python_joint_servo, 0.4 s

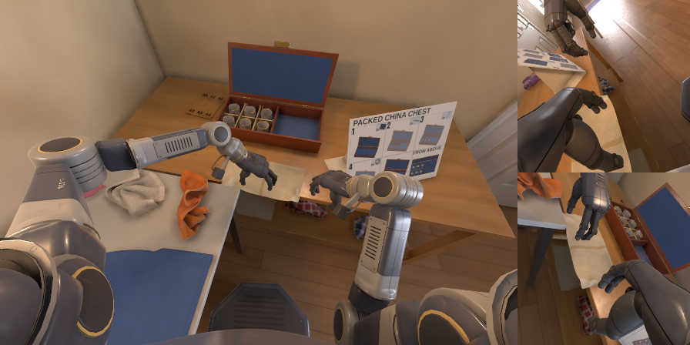R joints 3 5 8 120 25 -96 -36, 401 -175 934, 1 0 -100, 82 57 1, 46, tips 14 16 124, 24 77 125, 7 77 125, -10 40 66, -21 39 60. L joints 31 74 -102 77 110 -52 -61, 468 32 894, 1 0 -100, 9 100 0, 78, tips 15 0 125, 24 -93 126, 7 -93 125, -10 -40 66, -21 -39 60. Torso joints 631. Base. Head 3 55. Camera 98 5 1482, 58 3 -81, 5 -100 0
right.servo_j([0.055, 0.092, 0.132, 2.092, 0.439, -1.682, -0.630])
right.gripper.move(0.046)
right.move_thumb(0.014, 0.016, 0.124)
right.move_index(0.024, 0.077, 0.125)
right.move_middle(0.007, 0.077, 0.125)
right.move_ring(-0.010, 0.040, 0.066)
right.move_little(-0.021, 0.039, 0.060)
left.servo_j([0.538, 1.298, -1.787, 1.338, 1.922, -0.903, -1.069])
left.gripper.move(0.078)
left.move_thumb(0.015, 0.000, 0.125)
left.move_index(0.024, -0.093, 0.126)
left.move_middle(0.007, -0.093, 0.125)
left.move_ring(-0.010, -0.040, 0.066)
left.move_little(-0.021, -0.039, 0.060)
torso.move(0.631)
base.move(0.000, 0.000, 0.000)
head.move(0.054, 0.954)

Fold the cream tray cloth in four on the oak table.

right.servo_j([0.056, 0.093, 0.132, 2.097, 0.442, -1.693, -0.636])
right.move_thumb(0.015, 0.017, 0.124)
right.move_index(0.024, 0.076, 0.125)
left.servo_j([0.545, 1.301, -1.790, 1.351, 1.919, -0.899, -1.062])
left.move_middle(0.007, -0.094, 0.125)
base.move(0.084, -0.015, 0.015)
